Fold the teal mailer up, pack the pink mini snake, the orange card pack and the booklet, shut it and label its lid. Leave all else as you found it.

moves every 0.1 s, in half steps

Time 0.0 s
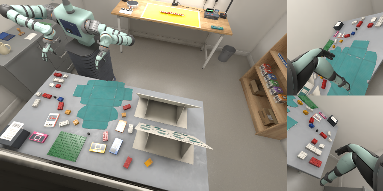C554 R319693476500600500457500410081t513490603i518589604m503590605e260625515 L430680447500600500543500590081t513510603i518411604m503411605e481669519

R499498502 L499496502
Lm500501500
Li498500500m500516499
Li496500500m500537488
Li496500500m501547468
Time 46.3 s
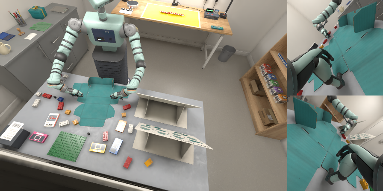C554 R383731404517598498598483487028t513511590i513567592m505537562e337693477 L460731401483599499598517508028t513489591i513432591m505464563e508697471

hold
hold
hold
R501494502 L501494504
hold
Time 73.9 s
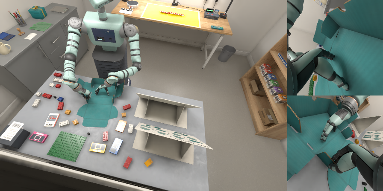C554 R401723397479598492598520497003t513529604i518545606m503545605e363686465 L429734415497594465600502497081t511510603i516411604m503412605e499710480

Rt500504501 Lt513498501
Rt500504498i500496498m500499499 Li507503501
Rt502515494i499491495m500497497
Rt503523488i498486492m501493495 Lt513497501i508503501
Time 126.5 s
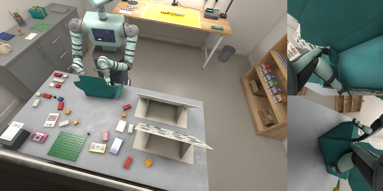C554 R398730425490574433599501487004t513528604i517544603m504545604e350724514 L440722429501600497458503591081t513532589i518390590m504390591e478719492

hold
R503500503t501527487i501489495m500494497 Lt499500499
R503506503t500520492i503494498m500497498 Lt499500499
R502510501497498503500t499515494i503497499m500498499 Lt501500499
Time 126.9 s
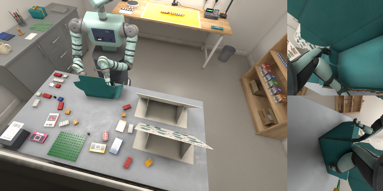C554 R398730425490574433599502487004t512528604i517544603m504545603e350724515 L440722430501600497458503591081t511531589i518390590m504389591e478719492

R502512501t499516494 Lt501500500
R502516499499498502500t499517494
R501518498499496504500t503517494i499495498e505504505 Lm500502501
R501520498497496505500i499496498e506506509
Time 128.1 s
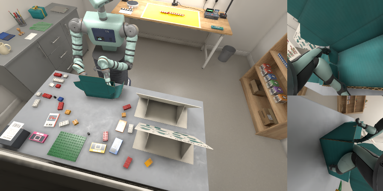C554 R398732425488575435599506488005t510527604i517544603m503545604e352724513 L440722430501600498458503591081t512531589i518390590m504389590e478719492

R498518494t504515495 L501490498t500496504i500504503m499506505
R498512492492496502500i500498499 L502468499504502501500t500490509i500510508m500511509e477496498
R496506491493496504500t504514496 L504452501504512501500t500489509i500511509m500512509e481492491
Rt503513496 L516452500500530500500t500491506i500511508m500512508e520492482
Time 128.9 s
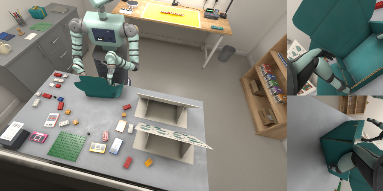C554 R398731424488574434599507490005t511528604i517546603m503546604e351724512 L448709429501600496504504600081t512516601i518416605m503415605e493714485

L532480496496554499500t500493504i500509501m500512501
L533480493496556499500t500493503i500511500m500512500
L533482493494556500500t500489503i500504500m500506500
L535484493494554502500t500489502i500503500m500505500
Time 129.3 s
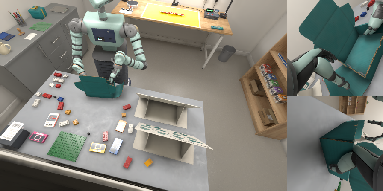C554 R398731424488574434599507490005t511528604i517546603m503546604e351724512 L455705428499600492545508589067t512506604i518426606m503427605e513708485

L539486492494554502500t500490501i500503500
L541490489492554502500t500489500e537496523
L544494486491552504500t500497500i500499500e526500522
L547496482489552507500t500498500i500503500m500503499e523498519
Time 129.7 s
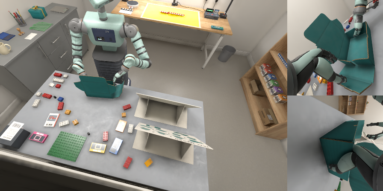C554 R398731424488574434599507490005t511528604i517546603m503546604e351724512 L465703425492599487576514563055t512496605i518427606m503429606e522706489

L550500479488552509500i500501500m500501500e518496512
L552504478488552509500t500498500e512494505
L552506476488552509500t500498499m500499500e509490494
Rt501510497 L552504476486552510500e506482482
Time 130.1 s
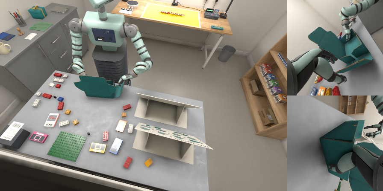C554 R398731424488574434599507490005t511528604i517546603m503546604e351724512 L476704420478596484593526526052t513494605i518429606m503430605e525705490

L552510476487552512500t500497500e504478474
L550518477488550516500t500496500i500503500m500501500e498476469
L536534480491540521500t500498500i500500499m500499500
L512560491494522526500
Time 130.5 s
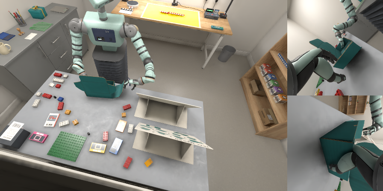C554 R398731424488574434599507490005t511528604i517546603m503546604e351724513 L485711415458590487591541492049t513491604i518431605m503430605e525701485

L491576498499508529500i500499500m500499500
L478574504504502530500
L466552505503500526500
L454514506502498516500
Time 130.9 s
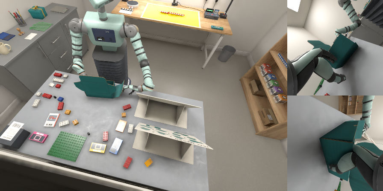C554 R398731424488574434599507490005t511528604i517546603m503546604e351724513 L479724416440579489580560491050t513492604i518430605m503429605e517707487

L446482506502498508500
L442466507
L442466507e475512500
L440472507e470512497
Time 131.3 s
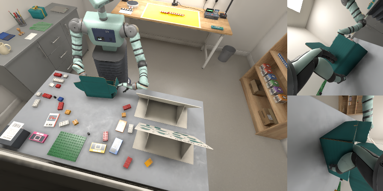C554 R398731424488574434599507490005t511528604i517546603m503546604e351724513 L466718417438578489579561492049t513492604i518430605m503429605e512711488

L437482506i500499500e468512498
L436490507
L436496507498500494500
L442502507497500482500
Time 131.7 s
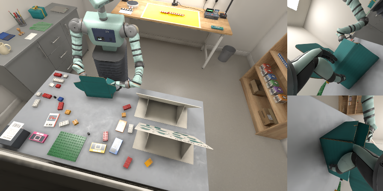C554 R398731424488574434599507490005t511528604i517546603m503546604e351724512 L453717418441580489581558492049t513492604i518430605m503429605e505713488

L450506507496500470500i500498500
L462508504495500458500
L476506502495500458500
L490502501498500476500
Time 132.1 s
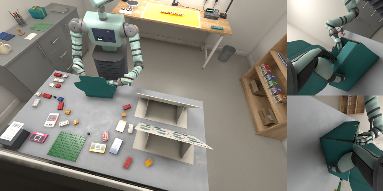C554 R398731424488574434599507490005t511528604i517546603m503546604e351724512 L446719419466593486594533490050t513492604i518428605m503429605e504711484

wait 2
Li499501500
hold
Li499502500
L498500499i500502500
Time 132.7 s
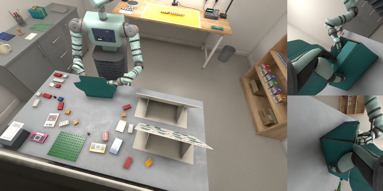C554 R398731424488574434599507490005t511528604i517546603m503546604e351724512 L446719419466593486594532490050t513492604i517428605m503429605e504711484

hold
Li500502500
L498500501i500502500
hold
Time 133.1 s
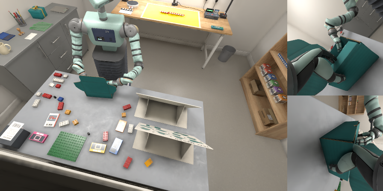C554 R398731424488574434599507490005t511528604i517546603m503546604e351724512 L446719419466593486594532490050t513492604i517429605m503429605e504711484

Li500502500
L500500500497498497500t500496500i500504500m500503500e492504502
L501510504489492488500t500495500i500505500m500505500e491514515
L500520508480486480500t500495500i500505500m500505500e495522528
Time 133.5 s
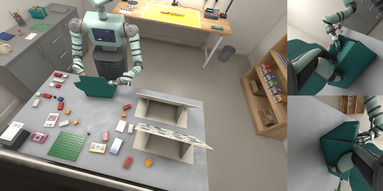C554 R398731424488574434599507490005t511528604i517546603m503546604e351724513 L447721419473594479596526493044t513488604i517431605m503432605e503712485

L498522509475488477500t500496500i501500500m500505500e492524531
L498518507472492480500t500496500i500499500m500505500e488524532
L499518504471496485500t500496500m500505500e488524532
L501516504474498488500t500499500m500499500e488522534
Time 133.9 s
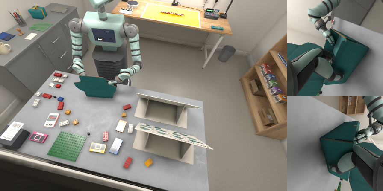C554 R398731424488574434599507490005t511528604i517546603m503546604e351724512 L447725420487590459599512494038t513485604i517431605m503437605e501718493

L503512503476498488500t500494499i500505500m500501500
L503510503476498488500
L505512503477498490500t500495499i500506499m500503499
L505512503477498492500t500496500i500506500m500503500
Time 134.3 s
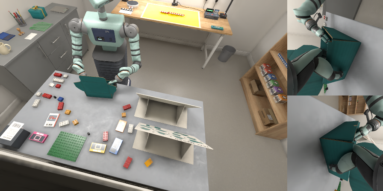C554 R398731424488574434599507490005t511528604i517546603m503546604e351724512 L448728420495582443600503494031t513480604i517435605m503438605e500722500

L505508503480498493500m500503500
L507506502482500496500t500497500i500504500m500503500
L506506500487500497500t500496499i500506499m500504499
Lt500495499i500507499m500505499
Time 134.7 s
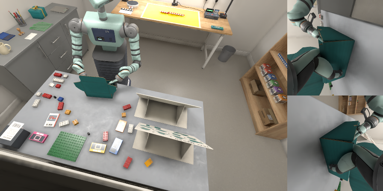C554 R398731424488574434599507490005t511528604i517546603m503546604e351724512 L449729420497574433600499495025t513476603i517436605m503440605e499724506

Rt500510497i500497499m500496498 Lt500495499i500507499
R500498500500500500500 L500498500500500500500t501495499i500507499
Lt501495499i500508499m500504499
Lt501493498i500509499m500506499
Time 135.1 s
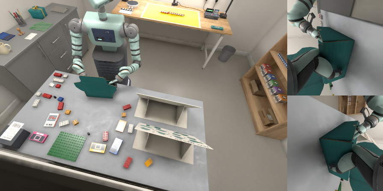C554 R398731424488575435599507490005t510529604i517547604m503546604e351724512 L449729420497574433600499495022t513474603i517439605m503442605e499724506

Lt501491498i500509499
Lt501489497i500510498
Lt501488497i500510498m501506499
Lt501486496i500511498m501507498
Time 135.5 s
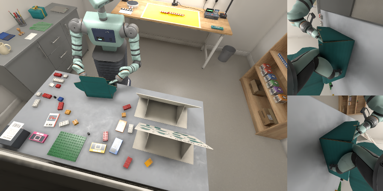C554 R398731424488575435599507490005t510529604i517547604m503547604e351724512 L449729420497574433600499495019t513474603i518440605m503443605e499724506

L505500503498500501500t501485495i500512497
L509502504496500501500t501484494i500513497m500508497
L509502502
L504502501t502485494i499514496m500509497
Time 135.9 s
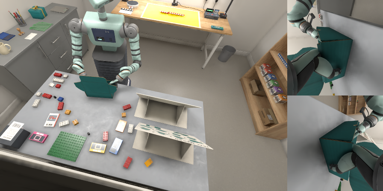C554 R398731424488575435599507490005t510529604i517547604m503547604e351724512 L450729420497573432600500495015t512470602i518441605m504443605e500724507

hold
Lt503484494i499515496m500510497
Lt504482493i499516495m500510496
hold
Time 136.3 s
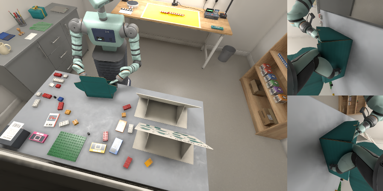C554 R398731424488575435599507490005t510529604i517547604m503547604e351724512 L450729420497574432600500495014t512470603i517442605m503445605e500724507

Lt504480492i499517495m500511496
Lt504479491
Lt505478490i500518494m501512495
Lt505477489
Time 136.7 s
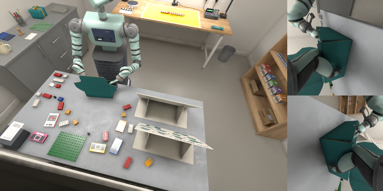C554 R398731424488575435599507490005t510529604i517547604m503547604e351724512 L450729420497574432600499495013t512470603i517444605m503445605e500724507

Lt505475489i500519493m501513495
L502502501t505477489m500512495
L502510501498502499500t504482493i499515495m500510496
L502518501499502496500t504485494i499512496m500509496
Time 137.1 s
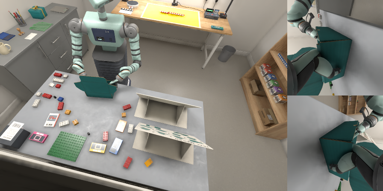C554 R398731424488575435599507490005t510529604i517547604m503547604e351724512 L450730420498573432600498495011t511469603i518445605m503447605e500724507

L502522499499500496500t504487495i499510497m500508497
L503524497499502496500t503488496m500506498
L503526495497504497500t503489497i500507498
L503526495t503490497i500505499m501503499
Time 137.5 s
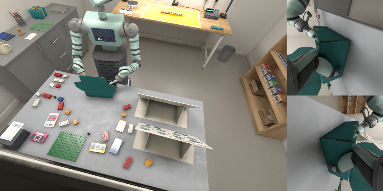C554 R398731424488575434599507490005t510529604i517547604m503547604e351724512 L450731420501575434600494496006t510470603i517451603m503451604e499724506

L502526493i500502499
L504526493t503490497
L504524493492504502500
L504524493t503491497
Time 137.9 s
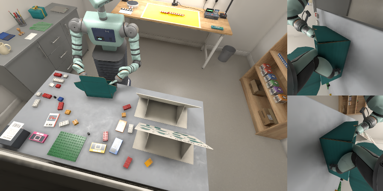C554 R398731425488575434599507490005t510529604i517547604m503547604e351724512 L450731420502575434600494496006t510470603i517452603m504452604e499724506

Rt501510497i500494498m501494497
hold
Li501500500
hold
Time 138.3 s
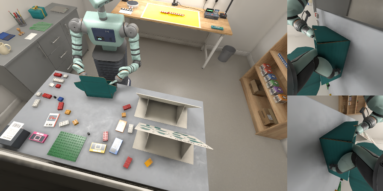C554 R398731424488574434599507490005t511529604i518547604m504547604e351724512 L450732420502575434600494496006t510471603i518451603m504452604e499724506

hold
hold
Li499500500
R497500495497498497500t501505499i500497499m500497499 L505518495493504504500t502495499
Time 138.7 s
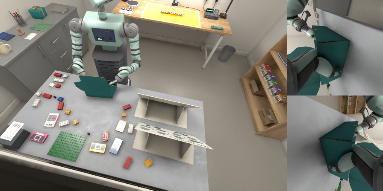C554 R398731424488574434599507490005t511529604i518547604m504547604e351724512 L450732420502575434600494497007t510471603i518451603m504452604e499724506

R494500493496494491500t500501500i500499500m500499500 L505512495493504506500t500499500i501500500
R492498492495492489500t500499500i500501500m500501500 L503506497492504510500t500501500i501499500m500499500
R490498492496492491500t499499500i500502500m500502500 L504498499492504510500t500502500i501498500m500498500
R492498494t499498500i500503500m500503500 L502494499496504507500t500502500i500497500m500497500
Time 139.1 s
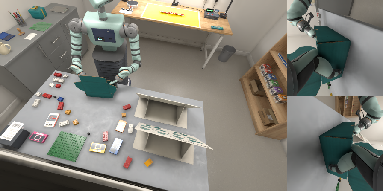C554 R398730423495574432600501493009t511527604i518548604m504549605e349724513 L450731420500575434600498497010t510473603i518450603m504450604e499724507

R493498498499498498500t499497500i500503500m500503500 L502492499t500502500i500497500m500497500
R496498499t500492500i500509501m500510500 L500492500497504505500t501509501i500490502m500490501
R496498501499498498500t501487500i500515501m500515500 Lt502515501i500483502m500484501e496500501
Rt501483500i500519501m500515500 Lt502519501i500479502m500483502
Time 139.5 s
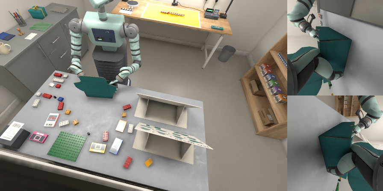C554 R398730423495574433600501494030t511518604i518560605m504560605e348723512 L450730420497575433600500495033t511483604i518437605m504438605e500724507

R499498502499498498500t501483500i500518500m500517500 Lt501516500i499483500m500484500
Rt501488500i500512500m500513500 L501498502500502500500t501511500i499491500m500489500
hold
L501498502
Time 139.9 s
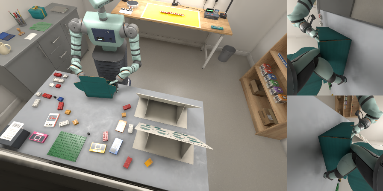C554 R398730423496574433600500494059t512504604i518575605m504575605e348723512 L450730420497575434600500495059t513497605i518424605m504425605e500724507

hold
R498486499508498500500 L500484500508500500500
R497466497522498498500 L498466499521500501500
R499448498538498496500 L498450501537500499500
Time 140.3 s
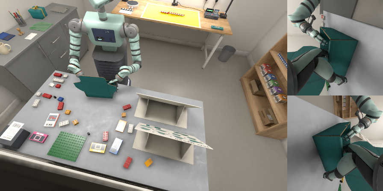C554 R397725423497582442600500495060t513503604i518575605m504576605e346721507 L449725420497582443600500495060t513497605i517424605m504424605e501722502

R500436500551500497500 L501440502549500498500
R495424505555500498500 L505430503553500498500
R493416512555502496500 L508422508555498498500e531418405
R489410528538504496500 L512414524541496498500e536426431
